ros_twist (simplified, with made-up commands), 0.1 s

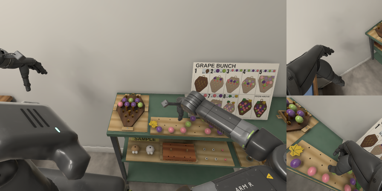R 492 -312 94, 1 0 -100, 100 6 1, 23, tips 15 21 125, 15 73 125, 6 44 74, -10 41 66, -21 40 59. L 465 331 290, 0 0 -100, -100 0 0, 96, tips 15 12 123, 21 -106 124, 4 -106 125, -13 -107 122, -28 -104 102. Base. Camera -26 -205 714, 71 10 -70, 11 -99 -2

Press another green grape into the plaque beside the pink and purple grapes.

right_twist: {linear: {x: -0.026, y: -0.137, z: -0.054}, angular: {x: 0.00, y: 0.00, z: 0.00}}
right_gripper: {position: 0.022}
right_thumb: {thumb_x: 0.000, thumb_y: 0.000, thumb_z: 0.000}
right_index: {index_x: 0.000, index_y: 0.000, index_z: 0.000}
right_middle: {middle_x: 0.000, middle_y: 0.000, middle_z: 0.000}
right_ring: {ring_x: 0.000, ring_y: 0.000, ring_z: 0.000}
right_little: {little_x: 0.000, little_y: -0.010, little_z: 0.011}
left_twist: {linear: {x: -0.001, y: -0.003, z: 0.001}, angular: {x: 0.00, y: 0.00, z: 0.00}}
left_gripper: {position: 0.096}
left_thumb: {thumb_x: 0.000, thumb_y: 0.000, thumb_z: 0.000}
left_index: {index_x: 0.000, index_y: 0.000, index_z: 0.000}
left_middle: {middle_x: 0.000, middle_y: 0.000, middle_z: 0.000}
left_ring: {ring_x: 0.000, ring_y: 0.000, ring_z: 0.000}
left_little: {little_x: 0.000, little_y: 0.000, little_z: 0.000}
cmd_vel: {linear: {x: 0.000, y: 0.000}, angular: {z: 0.00}}
